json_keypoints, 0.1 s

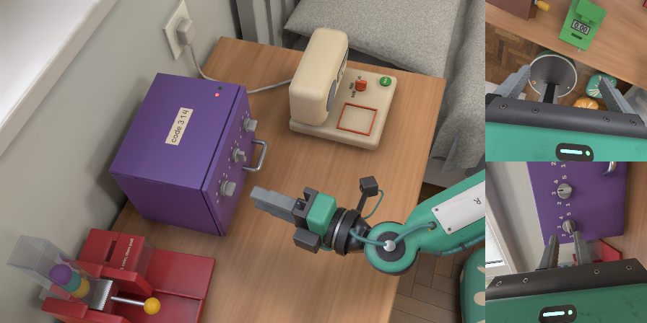R 611 -550 984, 94 -34 -8, -10 -3 -99, 24. L 550 -65 1171, 0 0 -100, 0 -100 0, 110. Camera 504 -225 1640, 19 -50 -84, -98 -15 -13
{"right": {"points": [498.4, -508.9, 994.0, 612.9, -549.1, 1006.4, 608.7, -550.5, 962.5]}, "left": {"points": [550.4, -65.2, 1290.9, 550.2, -129.9, 1170.8, 550.2, 0.1, 1171.1]}}

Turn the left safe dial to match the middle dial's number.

{"right": {"points": [510.8, -513.7, 972.8, 624.2, -551.6, 997.3, 622.7, -558.4, 953.8]}, "left": {"points": [550.3, -65.0, 1290.9, 550.2, -129.8, 1170.8, 550.2, 0.2, 1171.0]}}
